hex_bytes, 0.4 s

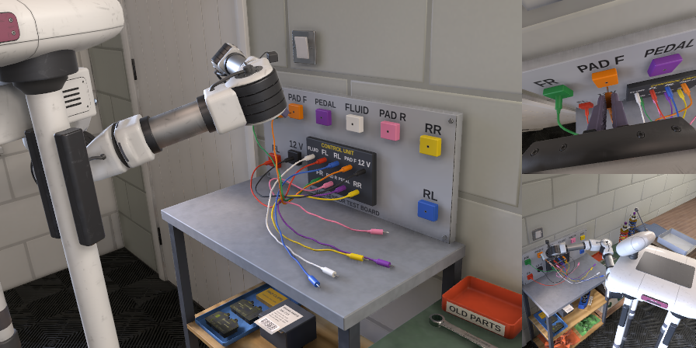R 32 329 1382, 55 71 43, 62 0 -79, 11. Camera 572, -2 34 94, 100 7 0

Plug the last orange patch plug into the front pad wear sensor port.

8797FF86E800800800FFF
